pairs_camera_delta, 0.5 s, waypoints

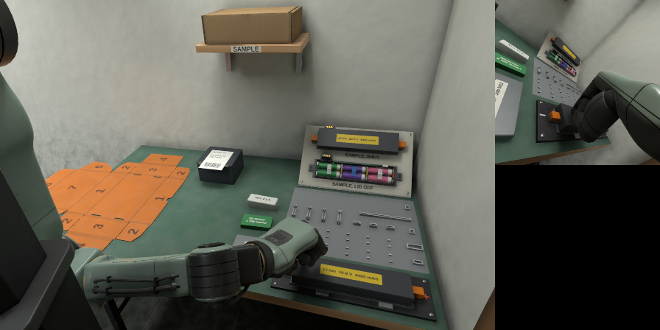R 115 196 660, 45 61 65, 59 -75 30, 0, tips 27 52 97, 23 56 148, 8 53 90, -13 48 80. Base. Camera 578, -6 -86 -51

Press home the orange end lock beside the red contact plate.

position x=+130 y=+12 z=-37 rotation rx=+0.0 ry=-0.1 rz=+0.1 thumb thumb_x=+0 thumb_y=+0 thumb_z=+0 index index_x=+0 index_y=+1 index_z=+1 middle middle_x=+0 middle_y=+0 middle_z=+0 ring ring_x=+0 ring_y=+0 ring_z=+0 | base forward=+0 left=+0 turn_left=+0.0
